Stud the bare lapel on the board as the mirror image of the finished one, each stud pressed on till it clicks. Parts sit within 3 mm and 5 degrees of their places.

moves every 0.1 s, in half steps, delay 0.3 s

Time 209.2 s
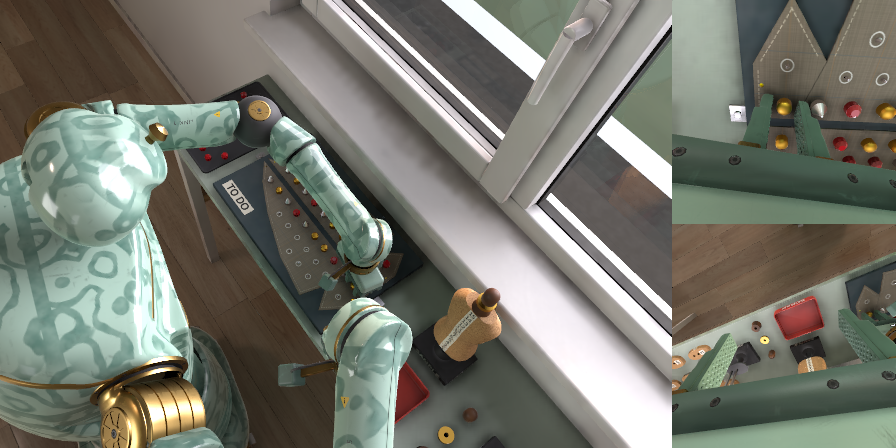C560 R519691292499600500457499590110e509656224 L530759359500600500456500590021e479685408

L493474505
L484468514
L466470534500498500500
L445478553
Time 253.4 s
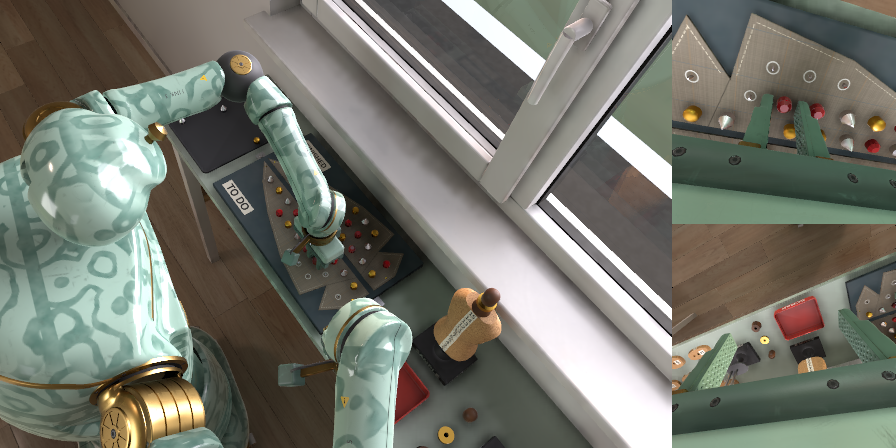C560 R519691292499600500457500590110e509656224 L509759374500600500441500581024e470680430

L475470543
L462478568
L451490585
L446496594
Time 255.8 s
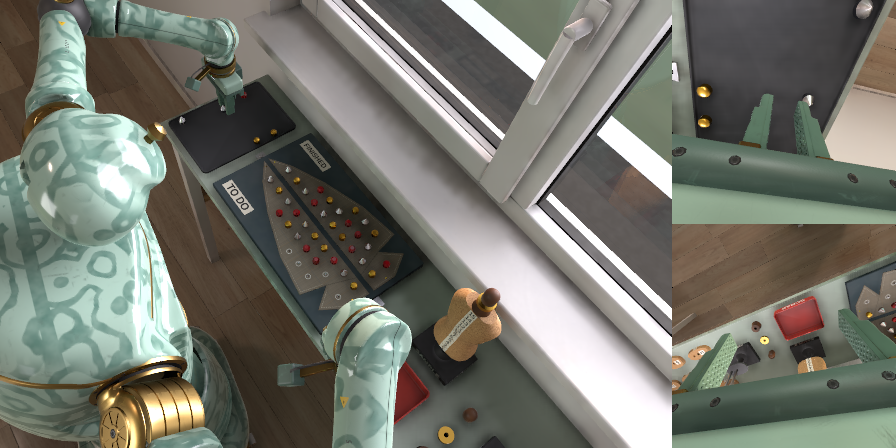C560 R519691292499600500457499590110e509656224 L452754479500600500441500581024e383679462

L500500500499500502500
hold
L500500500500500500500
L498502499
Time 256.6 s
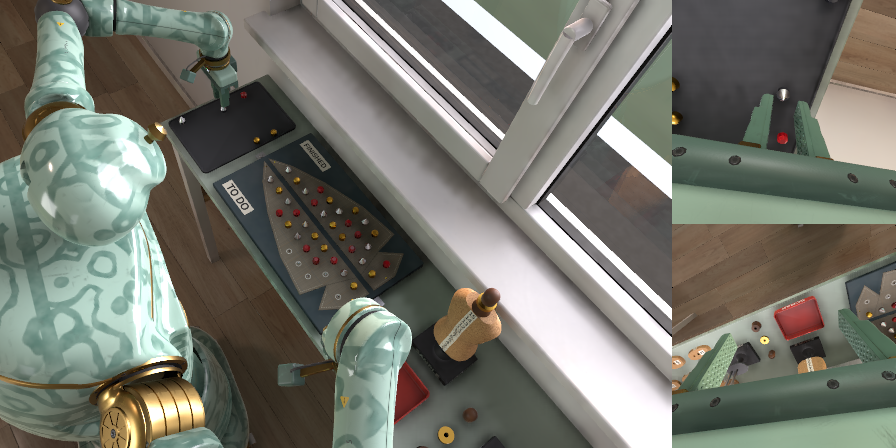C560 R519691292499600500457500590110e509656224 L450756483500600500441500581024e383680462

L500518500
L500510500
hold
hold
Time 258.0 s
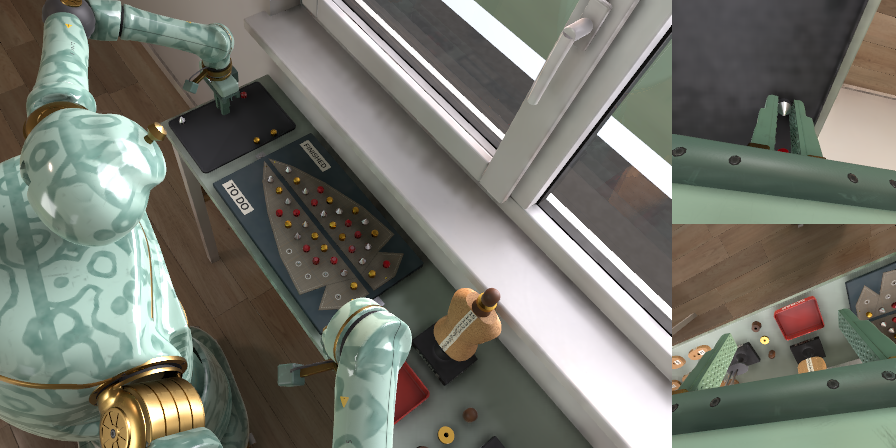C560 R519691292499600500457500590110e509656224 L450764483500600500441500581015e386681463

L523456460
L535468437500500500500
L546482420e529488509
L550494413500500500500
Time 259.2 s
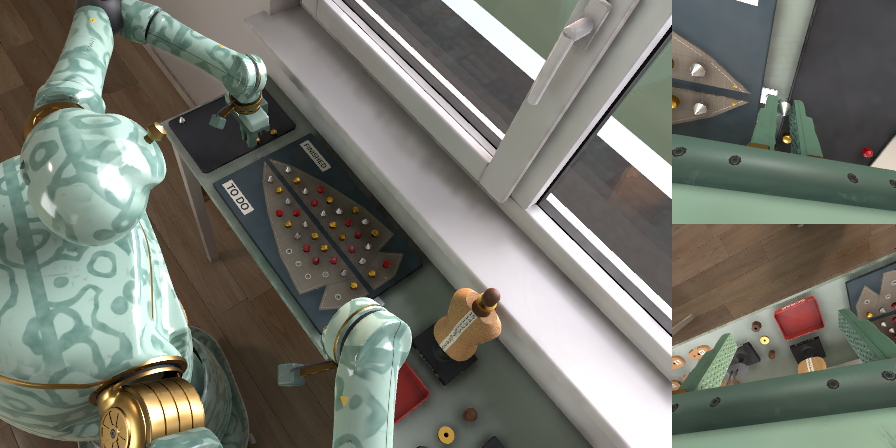C560 R519691292499600500457500590110e509655224 L472751443499600500441500581015e409676465

L551498411e592492476
L552500410e590494470
L552498410e590494461
L550498409
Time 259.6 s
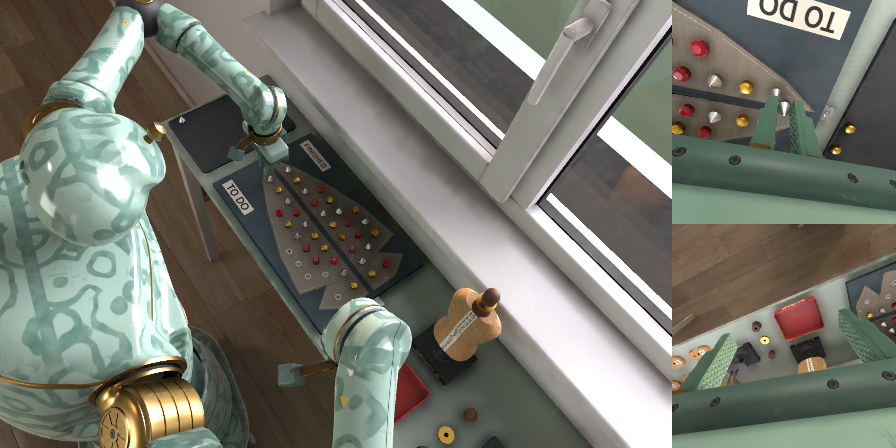C560 R519691292499600500457500590110e509655224 L482751425499600501441499581015e424674462

L552498410499500497500
L552500410
L551500411
L549500411
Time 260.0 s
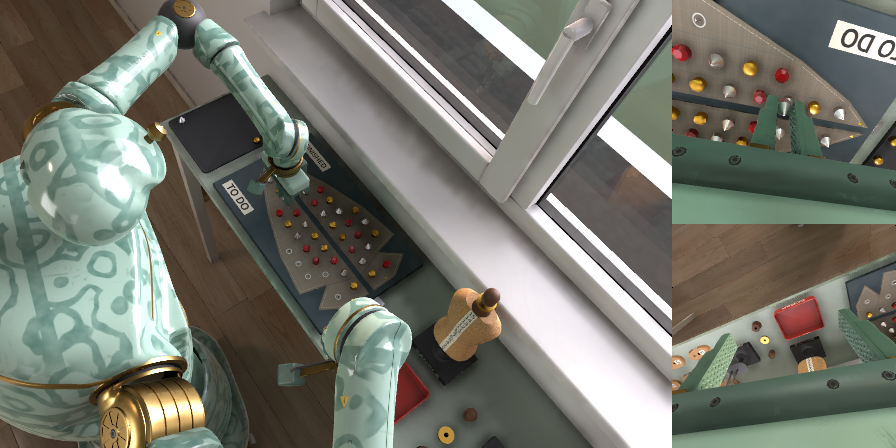C560 R519691292499600500457500590110e509655224 L494751403499600501441499581015e449673451

L549502411
L550506413
L544512424
L534516439
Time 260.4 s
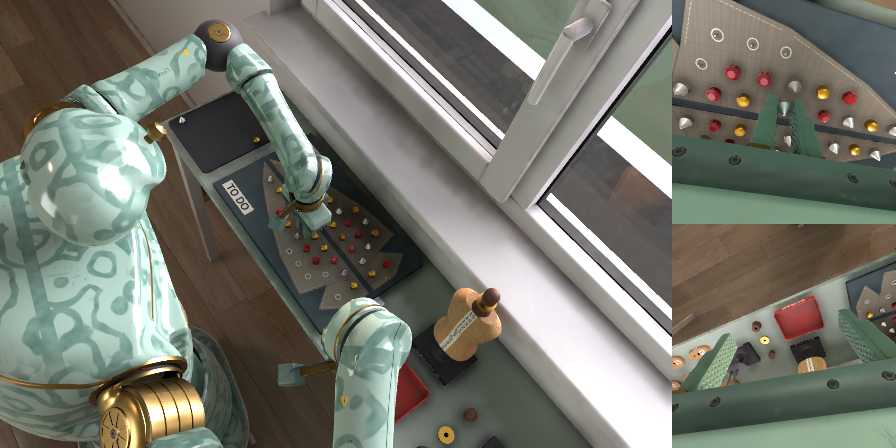C560 R519691292499600500457500590110e509655224 L505752383499600500441499581015e465674435

L521514464
L510510485
hold
hold
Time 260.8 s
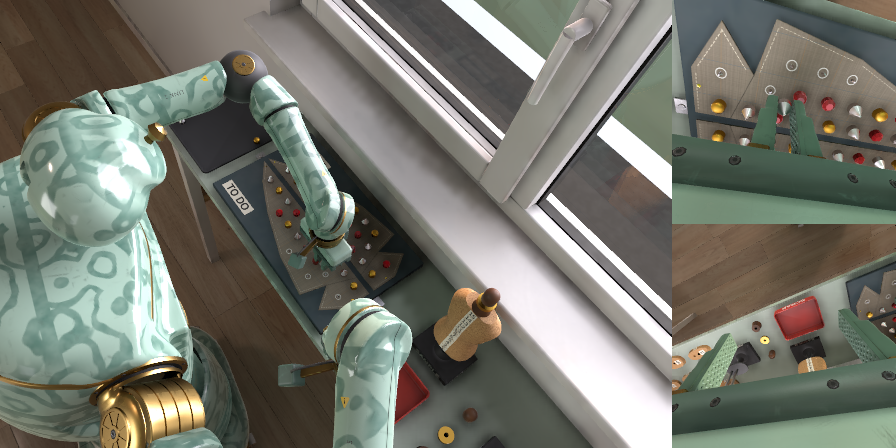C560 R519691292499600500457500590110e509655224 L513754369499600500441499581015e473676424

hold
hold
L498510499
L498520499
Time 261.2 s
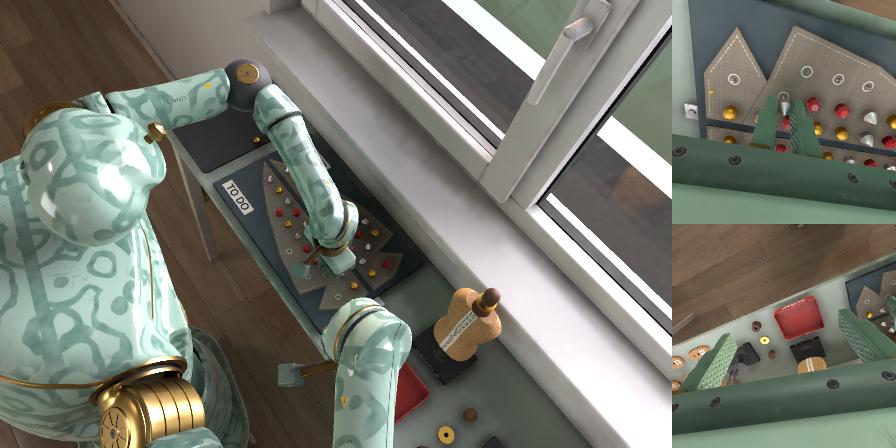C560 R519691292499600500457500590110e509655224 L515756367500600500441500581015e474677422

L498520499
L500516500
L498516499
L497518501
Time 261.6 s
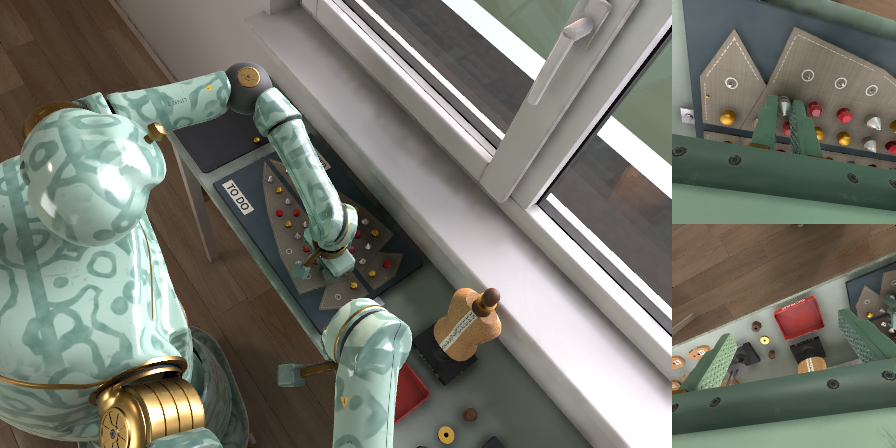C560 R519691292499600500457499590110e509655224 L515759366500600500441500581015e474680422

L497524501
L497530501
L497530501
L497526501
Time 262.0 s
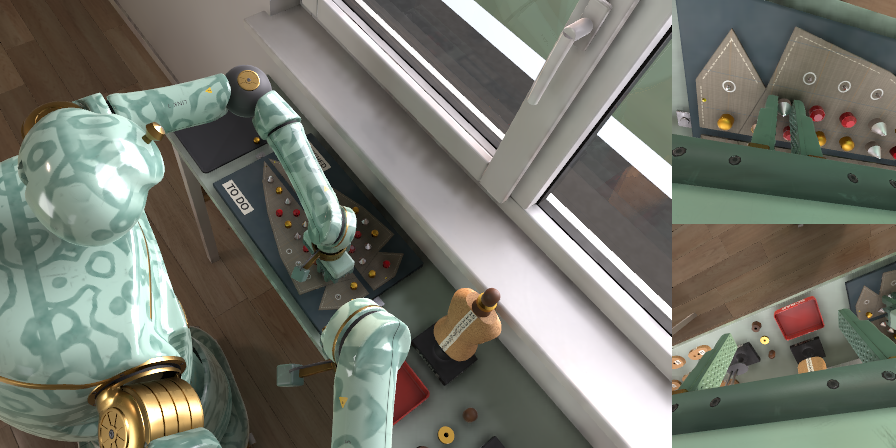C560 R519691292499600500457500590110e509655224 L515760366500600500441500581015e474681422

L497512501
L497496501
L497492501
L498492499500500500500
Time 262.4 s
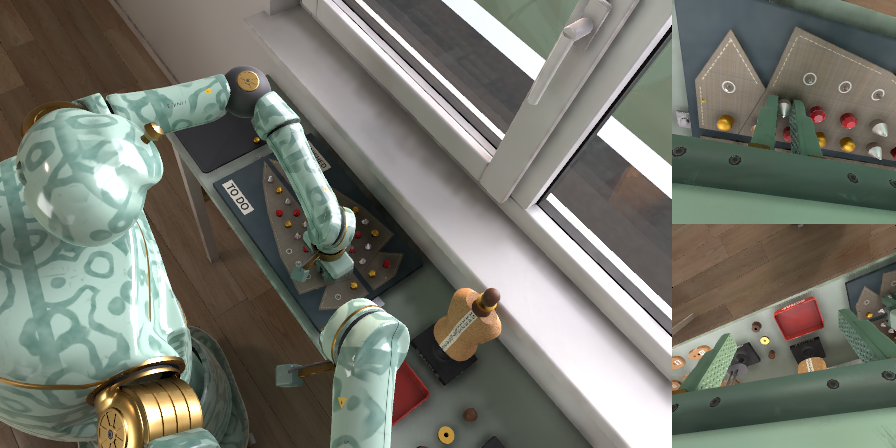C560 R519691292499600500457500590110e509656224 L515761366500600500441500581015e474681422

hold
hold
L498492499500500500510
hold
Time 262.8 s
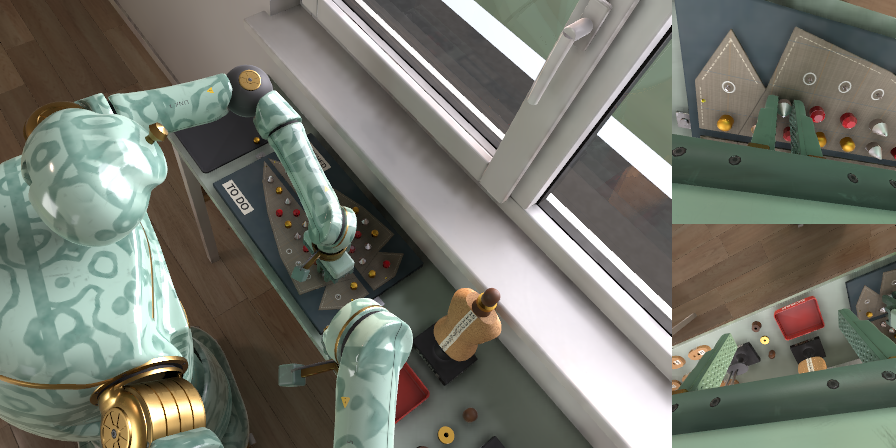C560 R519691292499600500457499590110e509656224 L515761366500600500442500581015e474681422

hold
L499500502
L499500502
L499492502
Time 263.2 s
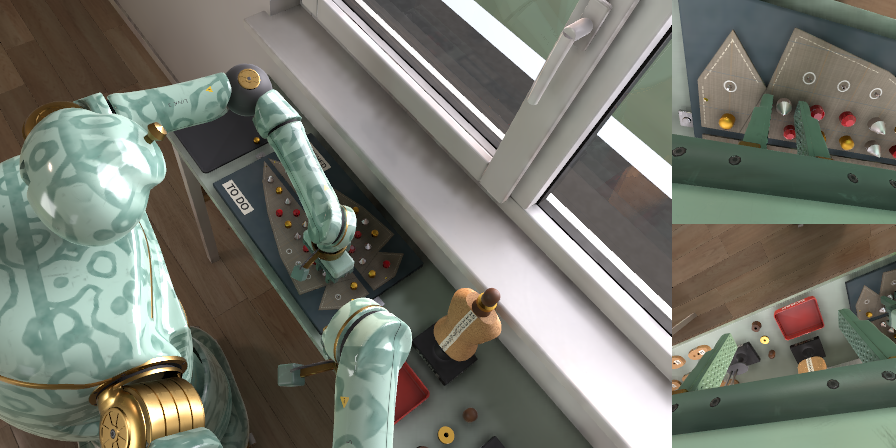C560 R519691292499600500457500590110e509655224 L514759366500600500442500581025e474680422

L499482502
L496472507
L491468518
L480470542501500498500
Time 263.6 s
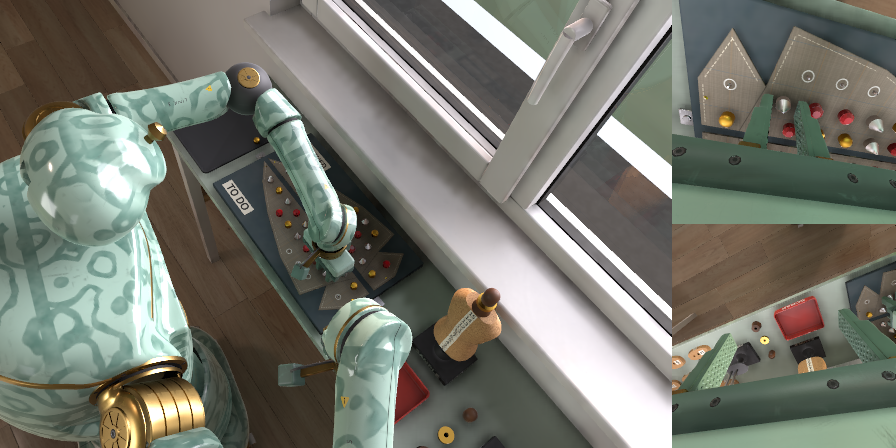C560 R519691292499600500457500590110e509655224 L514758367500600500442500581025e474680422

L470478566502500496500
L463488584504500497500
L460496594504500497500
L459500596504500497500
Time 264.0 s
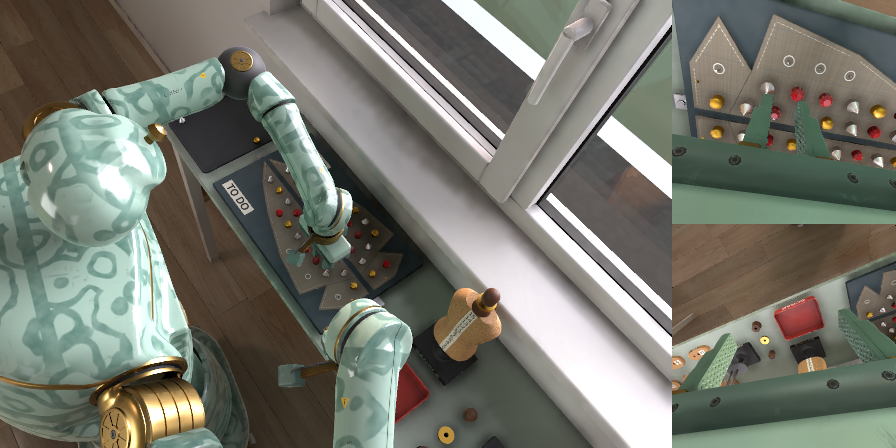C560 R519691292499600500457499590110e509656224 L511752375502600501442501581025e469674431

L459500596504500497500
L459500596504500497500
L456500597504500497500
L456500597504500497500
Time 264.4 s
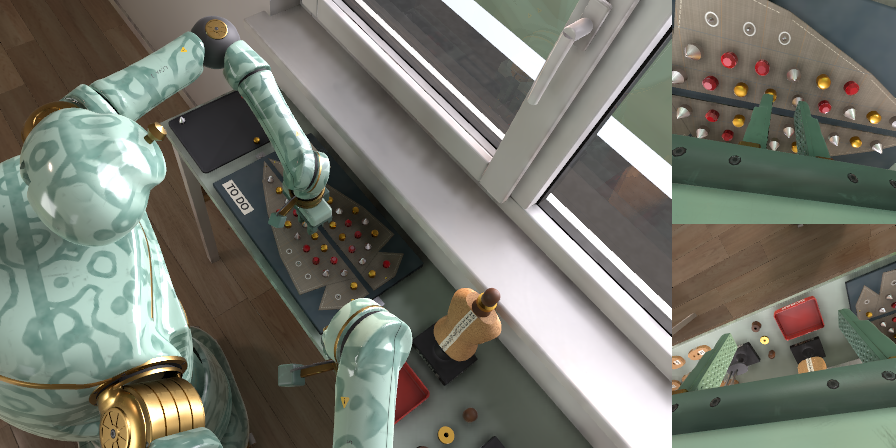C560 R519691292499600500457499590110e509656224 L503751394504600503442500581025e459672443

L459500596504500497500
L459500596504500497500
L457500595504500497500
L457498595504500497500
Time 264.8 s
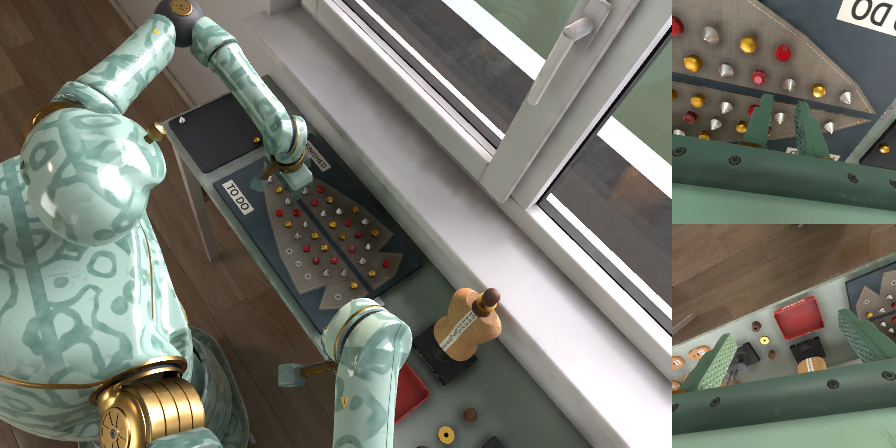C560 R519691292499600500457499590110e509656224 L494751417508600505442500581025e436673458

L457498595504498497500
L457500595504498497500
L457500595504500497500
L459500596504500497500
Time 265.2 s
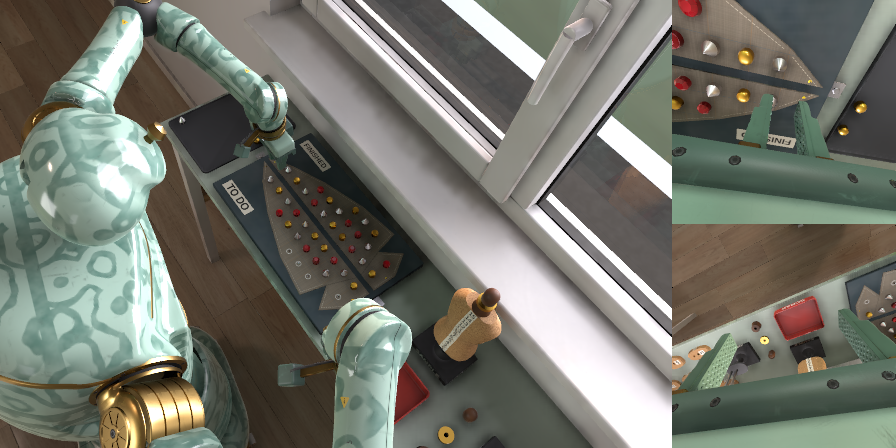C560 R519691292499600500457499590110e509656224 L485751438510599507441501581025e416675464

L460500594504500497500
L458498593504500497500
L457500595504500497500
L459502596503500495500
